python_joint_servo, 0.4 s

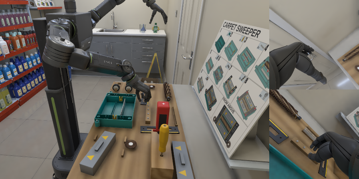R joints 80 70 -105 112 41 -44 62, 509 -299 97, 1 0 -100, 100 8 1, 14, tips 13 26 104, 20 53 106, 5 53 105, -9 34 55, -18 33 49. L joints 134 36 -116 94 95 -68 56, 573 146 437, 0 0 -100, -100 0 0, 81, tips 13 10 103, 18 -89 104, 3 -90 105, -11 -90 102, -24 -88 86. Torso joints 820. Base. Camera 537 -1093 548, -8 89 -44, 100 10 1
right.servo_j([1.390, 1.218, -1.839, 1.954, 0.715, -0.765, 1.076])
right.gripper.move(0.014)
right.move_thumb(0.013, 0.026, 0.104)
right.move_index(0.020, 0.053, 0.106)
right.move_middle(0.005, 0.053, 0.105)
right.move_ring(-0.009, 0.034, 0.055)
right.move_little(-0.018, 0.033, 0.049)
left.servo_j([2.344, 0.623, -2.023, 1.642, 1.653, -1.189, 0.980])
left.gripper.move(0.081)
left.move_thumb(0.013, 0.010, 0.103)
left.move_index(0.018, -0.089, 0.104)
left.move_middle(0.003, -0.090, 0.105)
left.move_ring(-0.011, -0.090, 0.102)
left.move_little(-0.024, -0.088, 0.086)
torso.move(0.820)
base.move(0.000, 0.000, 0.000)

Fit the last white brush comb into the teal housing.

right.servo_j([1.406, 0.946, -1.846, 1.515, 0.931, -0.671, 0.940])
right.gripper.move(0.015)
right.move_thumb(0.012, 0.026, 0.104)
left.servo_j([2.346, 0.624, -2.022, 1.641, 1.655, -1.191, 0.979])
